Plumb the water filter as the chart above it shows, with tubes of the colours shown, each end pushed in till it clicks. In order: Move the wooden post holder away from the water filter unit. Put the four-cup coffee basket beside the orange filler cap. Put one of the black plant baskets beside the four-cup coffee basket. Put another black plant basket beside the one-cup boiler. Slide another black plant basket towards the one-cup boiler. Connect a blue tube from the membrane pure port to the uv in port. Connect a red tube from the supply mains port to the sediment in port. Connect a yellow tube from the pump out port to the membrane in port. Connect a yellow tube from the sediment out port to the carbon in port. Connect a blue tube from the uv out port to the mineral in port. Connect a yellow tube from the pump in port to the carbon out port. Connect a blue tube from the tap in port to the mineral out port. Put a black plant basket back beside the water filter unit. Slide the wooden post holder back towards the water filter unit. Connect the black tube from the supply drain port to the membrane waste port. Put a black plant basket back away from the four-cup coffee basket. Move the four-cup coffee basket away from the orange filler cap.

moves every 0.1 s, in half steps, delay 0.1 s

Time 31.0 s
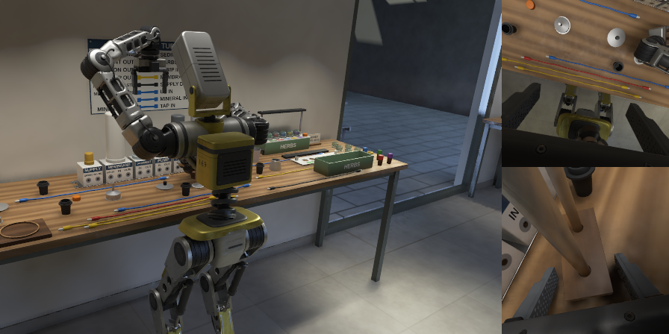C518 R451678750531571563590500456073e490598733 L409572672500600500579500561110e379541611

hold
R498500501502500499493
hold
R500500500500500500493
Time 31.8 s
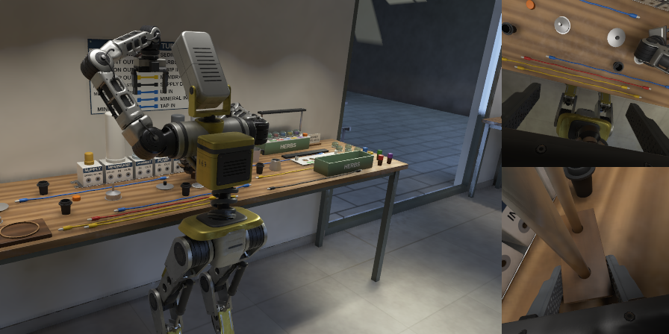C518 R451678750532570564590500456052e490598733 L409572672500600500579500561110e379541611

hold
hold
hold
R500498500500500500493
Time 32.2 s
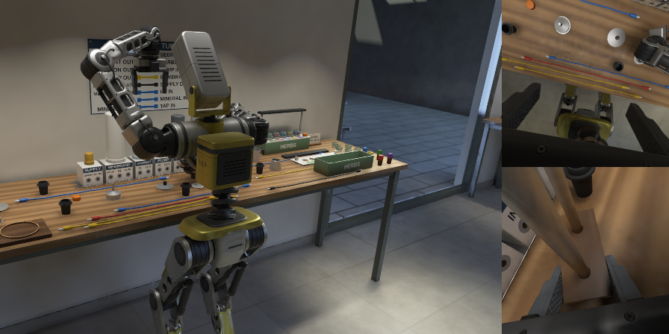C518 R451678750532570564590500456050e490598733 L409572672500600500579500561110e379541611

R499494498500500500504
R499486498
R500480500
R500480500
R500478500
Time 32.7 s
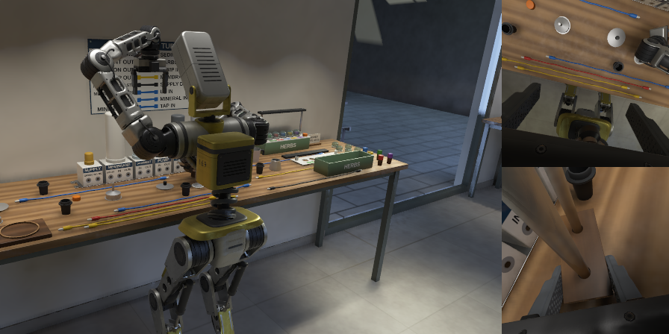C518 R451677750531571563590500456050e490596734 L409572672500600500579500561110e379541611

R500480500
R500486500
hold
hold
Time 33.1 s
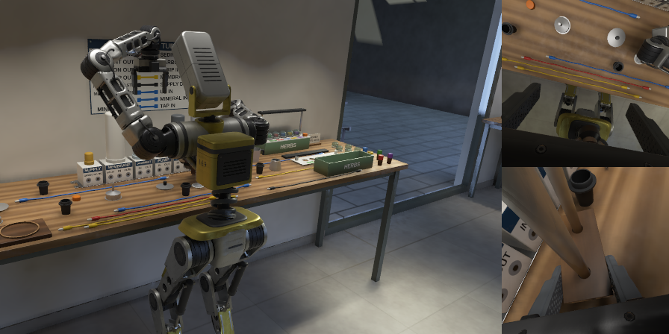C518 R451672750531571563590500456050e491594734 L409572672500600500579500561110e379541611

hold
R513498498500504500500
R530498497500508500500
R553498494500516500500
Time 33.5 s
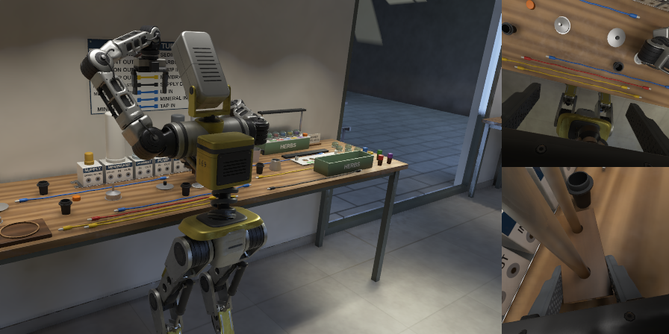C518 R453672750533571563589500454050e492594734 L409572672500600500579500561110e379541611

R572498492500522500500
R581496492502526499500
R582496491502526499500
R582498491500526500500
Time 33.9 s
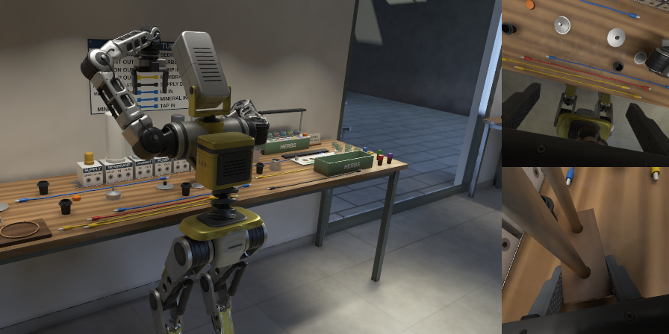C518 R469672748542571557580500440050e501593736 L409572672500600500579500561110e379541611

R582498491500526500500
R581498493499524498500
R581498496499522498500
R582498500502522499500
